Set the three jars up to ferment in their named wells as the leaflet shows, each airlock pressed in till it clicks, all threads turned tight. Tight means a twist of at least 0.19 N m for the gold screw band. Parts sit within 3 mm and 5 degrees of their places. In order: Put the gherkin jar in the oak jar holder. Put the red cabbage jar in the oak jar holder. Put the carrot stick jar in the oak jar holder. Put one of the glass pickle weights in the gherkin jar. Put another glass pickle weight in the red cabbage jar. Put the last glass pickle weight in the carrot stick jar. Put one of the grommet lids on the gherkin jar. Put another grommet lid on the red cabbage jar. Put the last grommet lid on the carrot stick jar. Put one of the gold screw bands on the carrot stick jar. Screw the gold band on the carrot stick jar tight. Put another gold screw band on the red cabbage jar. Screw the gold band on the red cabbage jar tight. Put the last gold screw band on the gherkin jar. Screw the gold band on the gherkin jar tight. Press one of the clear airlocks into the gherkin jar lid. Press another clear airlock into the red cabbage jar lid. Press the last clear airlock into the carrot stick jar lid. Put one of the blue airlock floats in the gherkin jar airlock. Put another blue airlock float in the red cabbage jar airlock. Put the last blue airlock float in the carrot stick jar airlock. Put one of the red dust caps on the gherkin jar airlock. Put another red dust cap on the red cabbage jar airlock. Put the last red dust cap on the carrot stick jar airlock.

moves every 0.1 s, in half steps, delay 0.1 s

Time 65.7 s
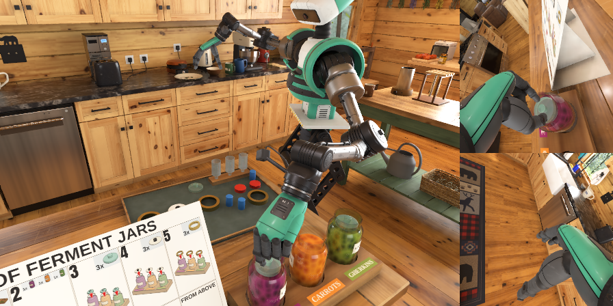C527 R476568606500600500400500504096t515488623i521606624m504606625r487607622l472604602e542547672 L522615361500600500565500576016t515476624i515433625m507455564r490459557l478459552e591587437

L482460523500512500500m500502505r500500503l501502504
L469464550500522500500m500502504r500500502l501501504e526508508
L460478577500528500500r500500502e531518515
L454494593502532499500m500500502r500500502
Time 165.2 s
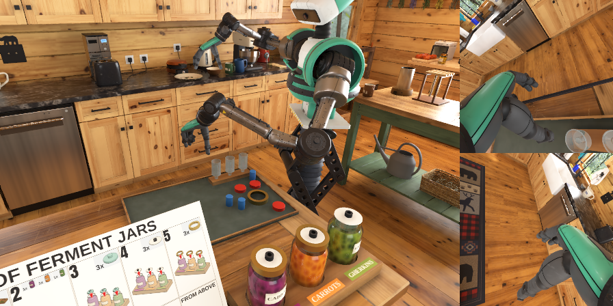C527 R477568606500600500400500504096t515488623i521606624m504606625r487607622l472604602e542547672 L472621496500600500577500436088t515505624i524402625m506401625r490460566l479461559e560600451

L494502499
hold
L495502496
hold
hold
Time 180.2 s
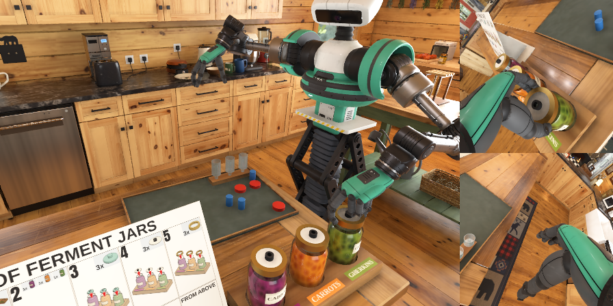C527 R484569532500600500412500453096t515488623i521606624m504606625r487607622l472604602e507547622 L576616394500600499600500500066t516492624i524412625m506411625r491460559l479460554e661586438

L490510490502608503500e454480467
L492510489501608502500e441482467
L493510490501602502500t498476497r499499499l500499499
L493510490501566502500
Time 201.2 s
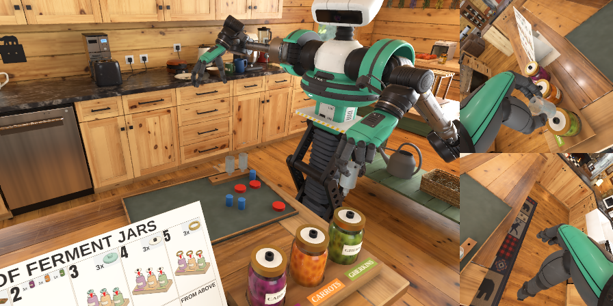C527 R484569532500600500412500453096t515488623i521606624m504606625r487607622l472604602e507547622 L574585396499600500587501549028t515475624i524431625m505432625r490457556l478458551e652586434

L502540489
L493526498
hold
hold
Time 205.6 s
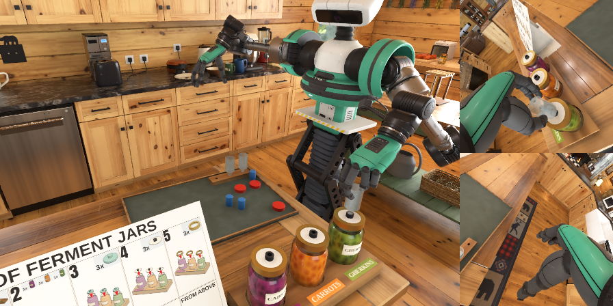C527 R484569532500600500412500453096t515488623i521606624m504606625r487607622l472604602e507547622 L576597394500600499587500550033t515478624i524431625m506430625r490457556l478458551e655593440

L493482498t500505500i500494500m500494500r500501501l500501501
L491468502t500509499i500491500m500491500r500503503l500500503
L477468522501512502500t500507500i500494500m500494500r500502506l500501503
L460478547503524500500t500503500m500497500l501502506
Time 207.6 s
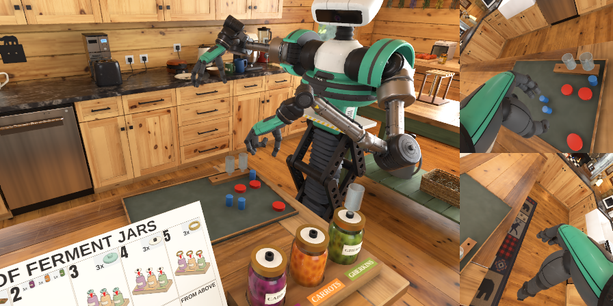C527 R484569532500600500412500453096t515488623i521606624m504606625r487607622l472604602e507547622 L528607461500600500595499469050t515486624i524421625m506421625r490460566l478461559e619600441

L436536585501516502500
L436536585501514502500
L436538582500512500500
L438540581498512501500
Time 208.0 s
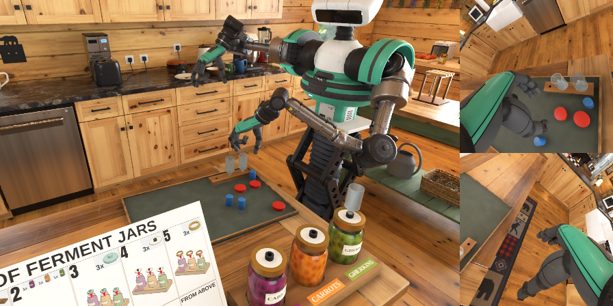C527 R484569532500600500412500453096t515488623i521606624m504606625r487607622l472604602e507547622 L514614481501600500590500456050t515486624i524421625m506421625r490460566l478461559e603603451

L445540570500510503500
L455542558501506502500
L472540533
L484536512
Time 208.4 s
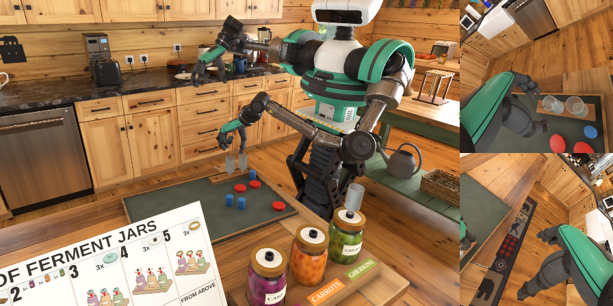C527 R484569532500600500412500453096t515488623i521606624m504606625r487607622l472604602e507547622 L504621494500600500587500451050t515486624i524421625m506421625r490460566l478461559e596603457

L493524500
hold
hold
L496504498500502500500
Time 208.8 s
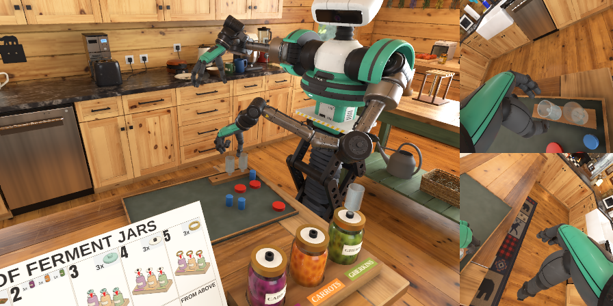C527 R484569532500600500412500453096t515488623i521606624m504606625r487607622l472604602e507547622 L503625496500600500587500451050t515486624i524421625m506421625r490460566l478461559e596604458

hold
L496504498500500500500
L496506498t500497500i500502500m500503500
L495522496t500495500i500505500m500505500
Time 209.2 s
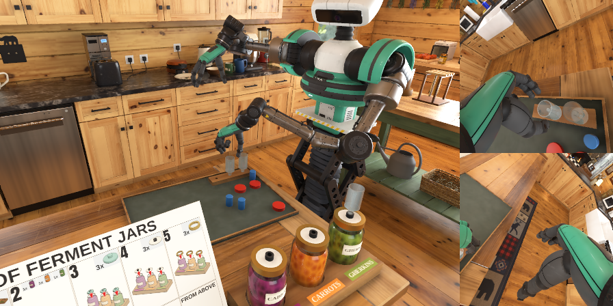C527 R484569532500600500412500453096t515488623i521606624m504606625r487607622l472604602e507547622 L503626496500600500587500451049t515485624i524421625m506422625r490460566l478461559e596604458

L493540498t500495500m500505500
L494544499t500496500i500504500m500505500
L494534499t500496500i500504500m500505500
L496522498t500496500i500504500m500505500
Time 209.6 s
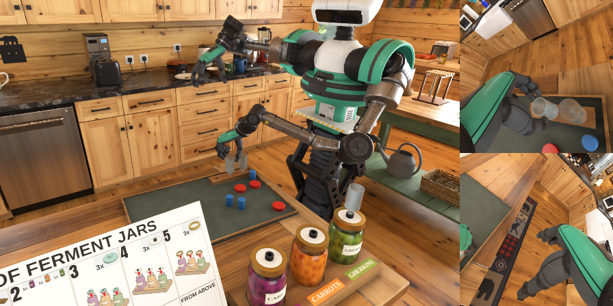C527 R484569532500600500412500453096t515488623i521606624m504606625r487607622l472604602e507547622 L503632496500600500587500451037t515480624i524427625m506429625r490460566l478461559e598606459

Lt500496500i500504500m500505500
Lt500496500i500504500m500505500
Lt500501500i500504500m501500500
Li500501501m500499500
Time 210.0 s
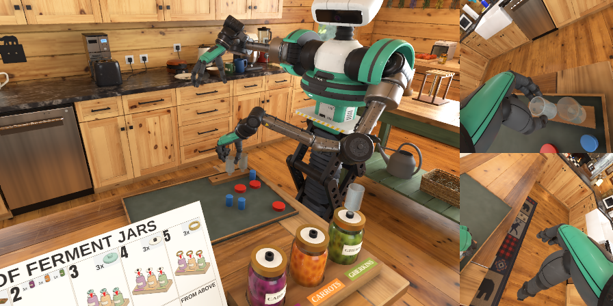C527 R484569532500600500412500453096t515488623i521606624m504606625r487607622l472604602e507547622 L503633496500600500587500451031t515478625i524431625m506432626r490460566l478461559e598606459

Lt501490498i499502499m500505498r500500499
Lt502481496i499506498m499509497r500500497l501500497
L496500498i499507498
L496484498t501484496i499508498m500509497r500500497
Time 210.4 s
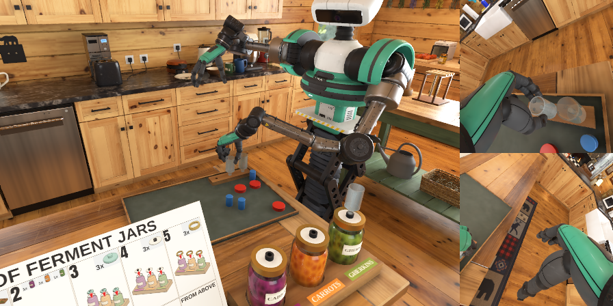C527 R484569532500600500412500453096t515488623i521606624m504606625r487607622l472604602e507547622 L503633496500600500587500451029t515476624i524432625m506433625r490460563l479461557e598606459

L495466494500498500500r500500497l501500498
L499454471500490500500l501499498
L503450443500480500500r500500497l500500498
L507450418500472500500l500500498
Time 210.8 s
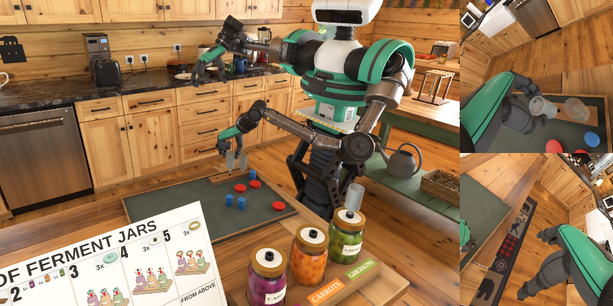C527 R484569532500600500412500453096t515488623i521606624m504606625r487607622l472604602e507547622 L503626493499600500589500455029t515476624i524432625m506433625r490460561l479460555e597605458

L509452404499470498500t500485496r500499497l500500498
L510454396500468497500
L509456394500468497500t501482496i499509498m499510497l500499498
L509458394500468500500i499508498r500499499
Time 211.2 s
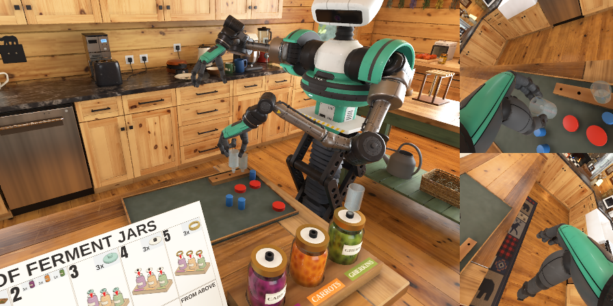C527 R484569532500600500412500453096t515488623i521606624m504606625r487607622l472604602e507547622 L506615473500600500597500476029t515476624i524432625m506433625r490459558l479460553e601602451

L510460396500468500500t501481495i499509498m500510496l500499499
L511462393499466498500t501480495m500511496r499499499l500499499
L511464390499466498500r499499499
L511464390499468498500r500499499
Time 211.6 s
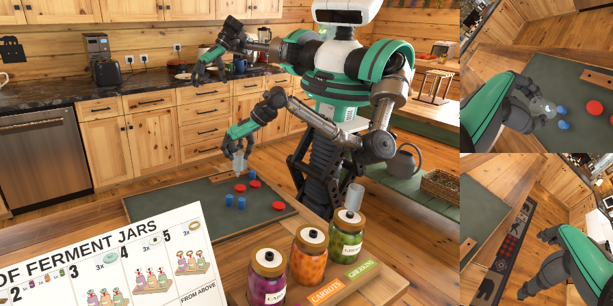C527 R484569532500600500412500453096t515488623i521606624m504606625r487607622l472604602e507547622 L509606452500600500600500499028t515476624i524432625m506433625r490458557l478459551e605598445

L510464391499468498500
L510466391500466500500
L510466391500466500500t502479494r500499500
L510468388499468498500
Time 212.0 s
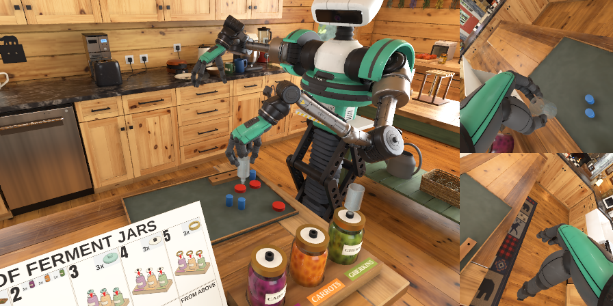C527 R484569532500600500412500453096t515488623i521606624m504606625r487607622l472604602e507547622 L513598430500600501597500523028t514476624i524433625m506433625r490458556l478458551e606593440

L510468388497468500500
L510470388498466501500t502478493i498510497m500512495
L510470388500466500500
L510472388500468500500
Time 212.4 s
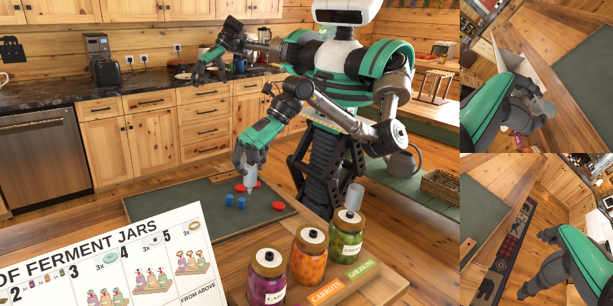C527 R484569532500600500412500453096t515488623i521606624m504606625r487607622l472604602e507547622 L516591407500600500589500545028t515476624i524432625m506433625r490457556l478458551e605586436

L510474386500468500500
L509478384498466501500
L508482382498466501500
L507488381497466500500
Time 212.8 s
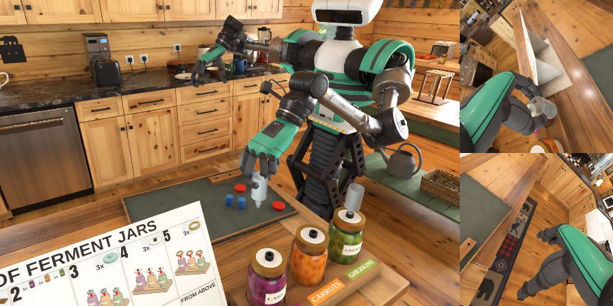C527 R484569532500600500412500453096t515488623i521606624m504606625r487607622l472604602e507547622 L520585385500600501576500565028t515476624i524433625m507433625r490457556l478458551e602578433

L505496382498468501500
L501514397498470501500
L498530417498474501500
L495540449498484501500
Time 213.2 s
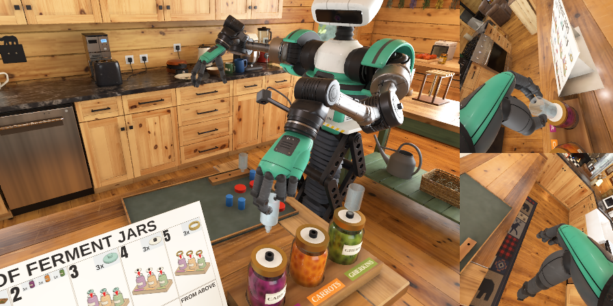C527 R484569532500600500412500453096t515488623i521606624m504606625r487607622l472604602e507547622 L523585364500600501560499580028t515476624i524433625m507433625r490457556l478458551e596566432

L491538474
L491530487
hold
hold
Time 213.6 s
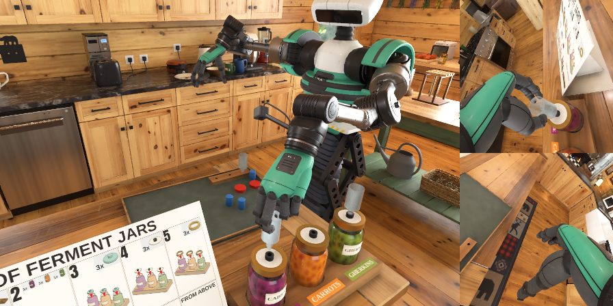C527 R484569532500600500412500453096t515488623i521606624m504606625r487607622l472604602e507547622 L523591360499600500557500582028t515476624i524433625m507433625r490457556l478458551e594566433

hold
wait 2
L492504489
L493504488
hold
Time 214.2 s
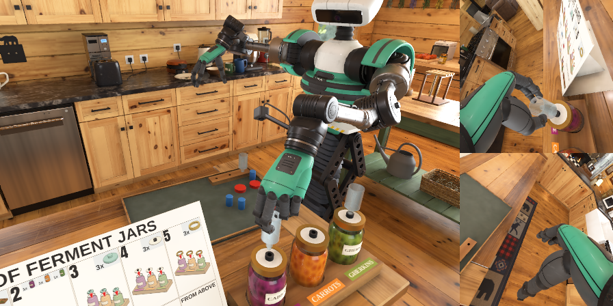C527 R484569532500600500412500453096t515488623i521606624m504606625r487607622l472604602e507547622 L523591360499600500557501582028t515476624i524433625m507433625r490457556l478458551e594566433

hold
hold
L492512489
L492518486500498500500
L492522486
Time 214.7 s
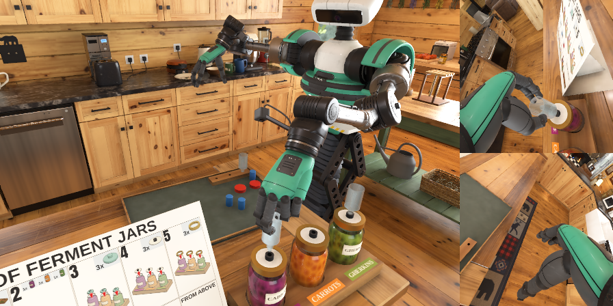C527 R484569532500600500412500453096t515488623i521606624m504606625r487607622l472604602e507547622 L523593360499600500556501583028t515476624i524433625m507433625r490457556l478458551e594567433

L491520487
L490522490
L490520490
L490514490
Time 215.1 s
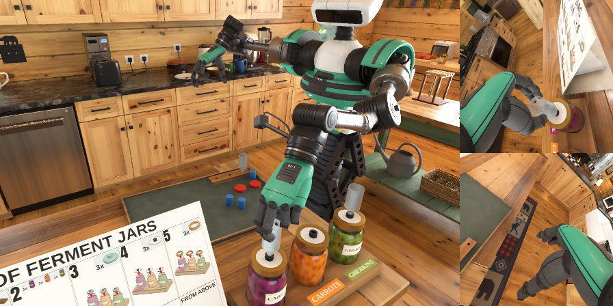C527 R484569532500600500412500453096t515488623i521606624m504606625r487607622l472604602e507547622 L523596360500600499556501583028t515476624i524433625m507433625r490457556l478458551e595568433

hold
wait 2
L492514489t502472491i498512497m499514494
L492520489t502471491m499515494
L492526489
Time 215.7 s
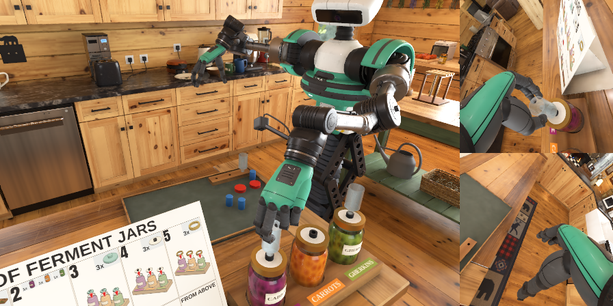C527 R484569532500600500412500453096t515488623i521606624m504606625r487607622l472604602e507547622 L523597360499600499556501583028t514476624i524433625m506433625r490457556l478458551e595568433

L492532489
L491534487
L492530486
L491518487t504471490i498513496m500514495
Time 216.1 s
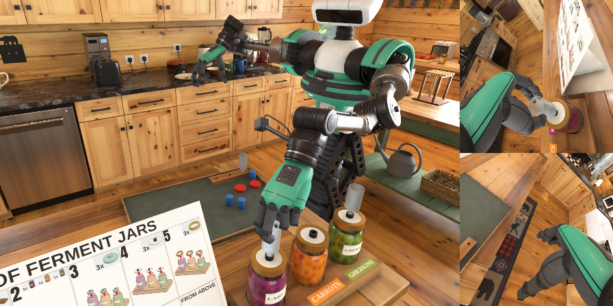C527 R484568532500600500412500453096t515488623i521606624m504606625r487607622l472604602e507547622 L523597360498600498556502583027t514475624i524433625m506433625r490457556l478458551e595569433

L492506489
L491500492
L491496492
L491496492
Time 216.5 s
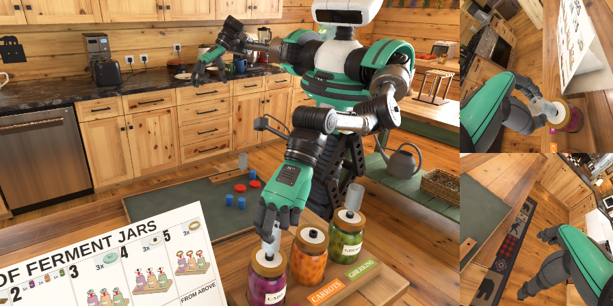C527 R484569532500600500412500453096t515488623i521606624m504606625r487607622l472604602e507547622 L523597360499600499556501583028t514475624i523433625m506433625r490457556l478458551e595569433

hold
hold
L491502492t501485496i499507498m500508497
L491504492t500501500i500501500m500501500
Li500499500m500499500
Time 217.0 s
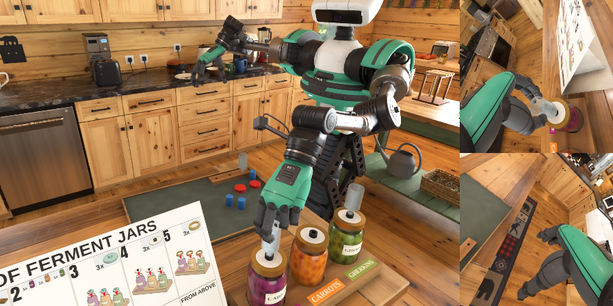C527 R484569532500600500412500453096t515488623i521606624m504606625r487607622l472604602e507547622 L523597360499600499556501583029t514476624i524432625m506433625r490457556l478458551e595569433

Lt500501500i500498500m500498500
Lt500501500i500498500m500498500
L490500490t500502500i500498500m500498500
L492482489t500507500i500492500m500491500r500502503l500501503
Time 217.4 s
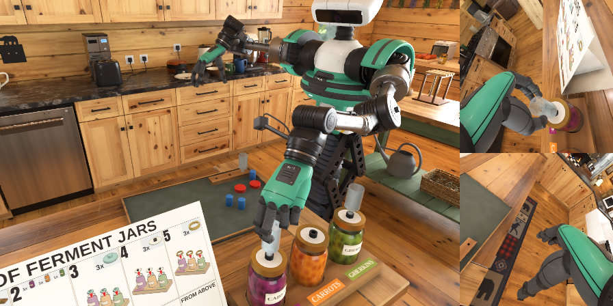C527 R484569532500600500412500453096t515488623i521606624m504606625r487607622l472604602e507547622 L523596360499600499556501583034t514478624i524430625m506430626r490457556l478458551e595569433

L491466494502502499500t501508500i500492500m500491500r500503504
L492452516502512499500t501505500i500494500r500502506l501502506
L489450543500524500500l500501504
L491468576500532500500l500500503
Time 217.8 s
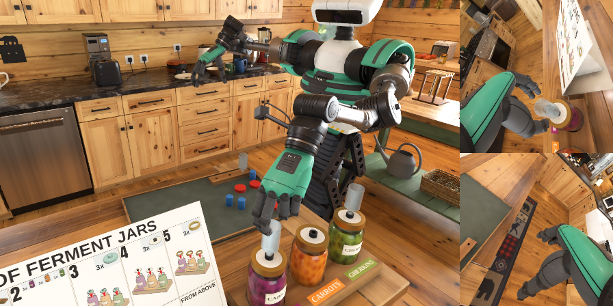C527 R484569532500600500412500453096t515488623i521606624m504606625r487607622l472604602e507547622 L523590362500600500559500581049t515485624i524422625m506421626r490460560l478460555e595567432

L492490600502536499500r500500502l500500502
L493506612502538499500r500500502
L492514615502538499500r500500502
L490522614504538499500r500500502l501500501e558552502
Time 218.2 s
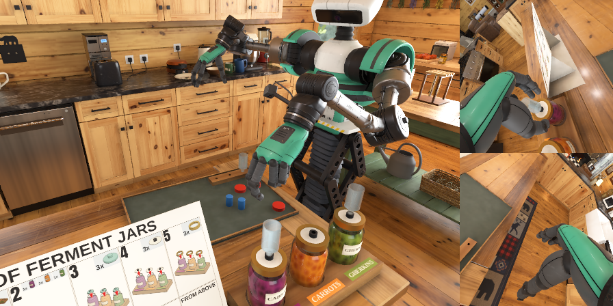C527 R484569532500600500412500453096t515488623i521606624m504606625r487607622l472604602e507547622 L522585381499600498576501565050t515486624i524421625m506421626r490460564l478461558e603577432

L490524614504540499500
L491528613503540498500
L491530613503538498500
L490530612503538500500
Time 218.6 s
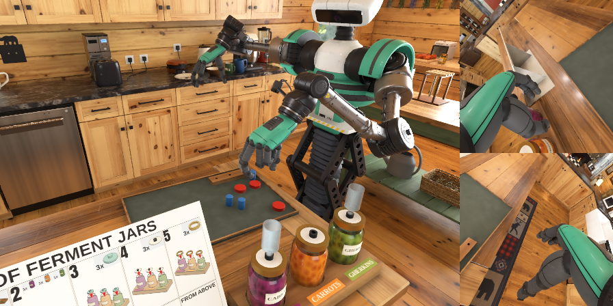C527 R484569532500600500412500453096t515488623i521606624m504606625r487607622l472604602e507547622 L521589405500600499591501542050t515486624i524421625m506421626r490460566l479461559e609586434

L490532612503540500500
L490534612503540500500
L491536613504538499500
L490536612502538499500
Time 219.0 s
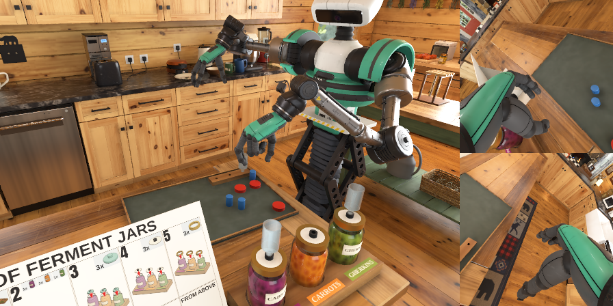C527 R484569532500600500412500453096t515488623i521606624m504606625r487607622l472604602e507547622 L520596431499600499599501512050t515486624i524421625m506421626r490460566l479461559e611594439

L490536612502538499500
L490538612503538500500
L490538609503538500500
L492540608502538499500
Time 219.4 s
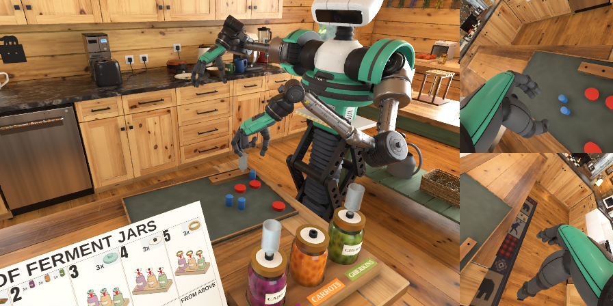C527 R484569532500600500412500453096t515488623i521606624m504606625r487607622l472604602e507547622 L519603455500600499599500485050t515486624i524421625m506421626r490460566l479461559e610599443

L491540606502538499500
L490542609503538500500
L490542609501538502500
L491544606500538500500
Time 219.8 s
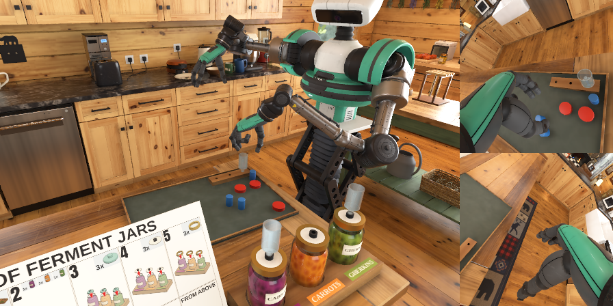C527 R484569532500600500412500453096t515488623i521606624m504606625r487607622l472604602e507547622 L517610475500600500592500462050t515486624i524421625m506421626r490460566l479461559e608602447

L491546603500536500500
L492546590503534500500
L493546575503528500500
L494544546500518500500
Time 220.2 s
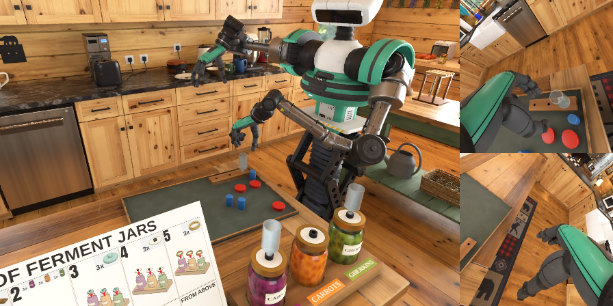C527 R484569532500600500412500453096t515488623i521606624m504606625r487607622l472604602e507547622 L516619496500600500579500439050t515486624i524421625m506421626r490460566l479461559e603605454

L495538521500510500500
L497524502
hold
hold
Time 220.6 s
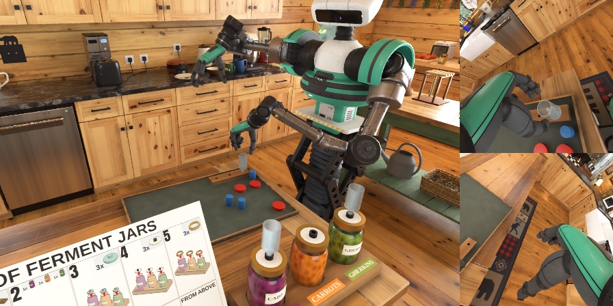C527 R484569532500600500412500453096t515488623i521606624m504606625r487607622l472604602e507547622 L516626503500600500573500432050t515486624i524421625m506421626r490460566l479461559e603607457

hold
L494504499
hold
L494514499t500495500i500505500m500506500
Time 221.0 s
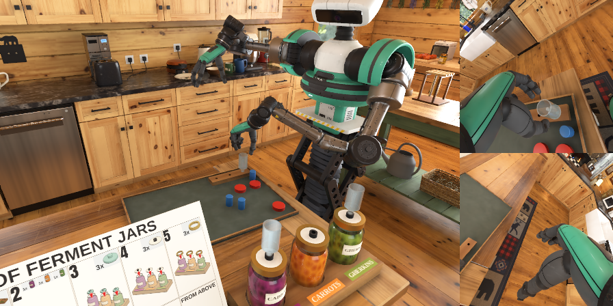C527 R484569532500600500412500453096t515488623i521606624m504606625r487607622l472604602e507547622 L516626503500600500573500432050t515486624i524421625m506421626r490460566l479461559e603607457

L493532500
L493542500t500495500i500505500m500506500
L496538501t500496500i500505500m500506500
L497528500t500496500i500505500m500506500
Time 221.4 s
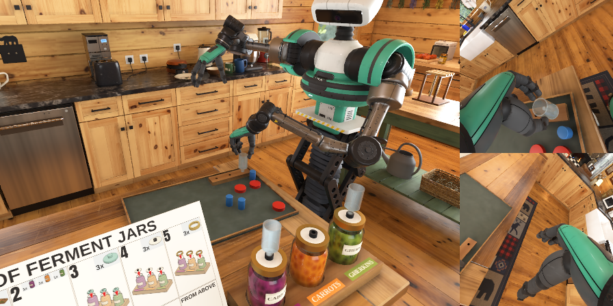C527 R484569532500600500412500453096t515488623i521606624m504606625r487607622l472604602e507547622 L515631503500600500573500432038t515481624i524427625m506428626r490460566l479461559e604608457

L496516498t500496500i500505500m500506500
Lt499500500i500505500m500501499
L496504498t500501500i500505500
Lt500498500i500501500m500502500
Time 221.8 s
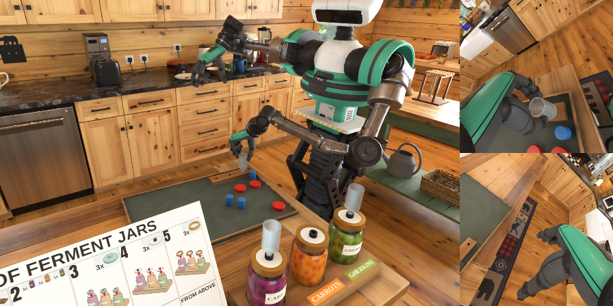C527 R484569532500600500412500453096t515488623i521606624m504606625r487607622l472604602e507547622 L515634503500600500573500432032t515480624i524433626m506432625r490460566l479461559e604609458

Lt501488498i499503499m500506499r500500499l500500499
Lt501481496i499506498m500509497r500500497l500500497
hold
L496494498t501483496i499508498m500510497r500500497l501500497
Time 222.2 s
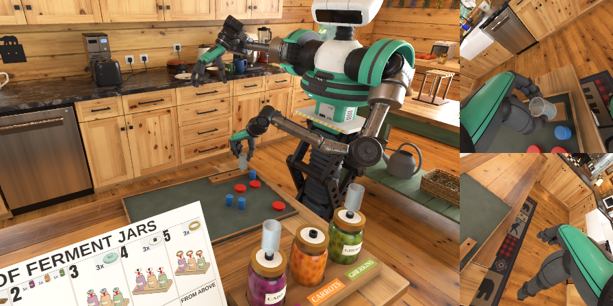C527 R484569532500600500412500453096t515488623i521606624m504606625r487607622l472604602e507547622 L516634503500600500573500432029t515477624i524433625m506433625r490460564l479461557e605609458

L496476498t501482496r500500497
L498460487500492500500i499508498l500499498
L504452465500480500500m499510496r500500497l500500498
L511452440500468500500t501481495l500500498
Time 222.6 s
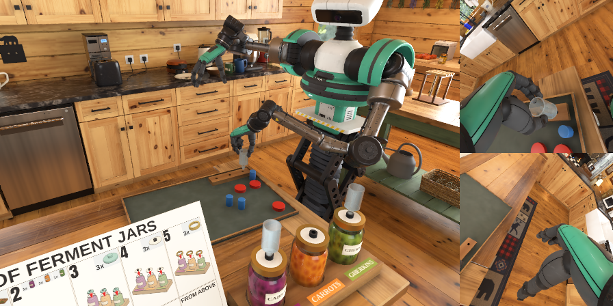C527 R484569532500600500412500453096t515488623i521606624m504606625r487607622l472604602e507547622 L516626500500600500578500437029t516477624i524433625m506433626r491460560l479460554e604607456

L516456424500464500500t501480495i498509498m499511496r500499497l500499498e544500475
L518458417502464499500t501477494i498510497m500512495l500499498
L519460414500462497500i498511497
L520462409499462498500i499511497r499499499l500499499
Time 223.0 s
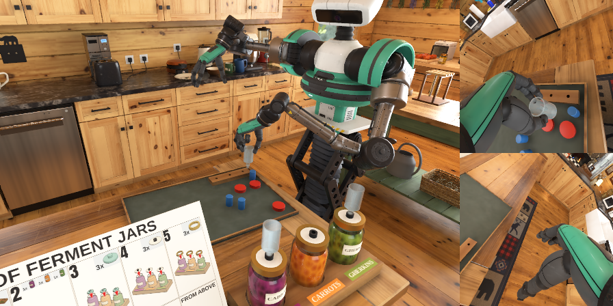C527 R484569532500600500412500453096t515488623i521606624m504606625r487607622l472604602e507547622 L520617486499600501590501456028t516477624i523434625m506434625r491459557l479459552e610607452

L520462406499462498500
L522462402499464498500
L523460399499464498500i498510497r500499499
L523462396499464498500
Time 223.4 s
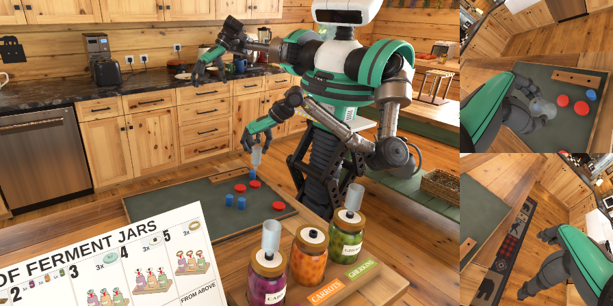C527 R484569532500600500412500453096t515488623i521606624m504606625r487607622l472604602e507547622 L526607464500600500599500485028t516477624i524434625m507434625r490458556l478458551e618603444

L520462396499466498500
L520464396499468498500
L521464397500470500500
L523464396500472500500
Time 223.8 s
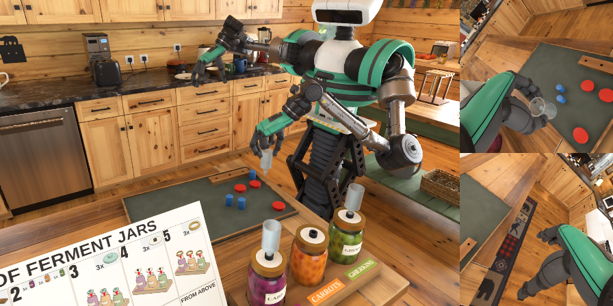C527 R484569532500600500412500453096t515488623i521606624m504606625r487607622l472604602e507547622 L531600446500600500600500506028t516477624i524434625m507434625r490458556l478458551e622599440

L524466393499472498500
L522468392499474498500
L522470395500476500500
L522470395500478500500
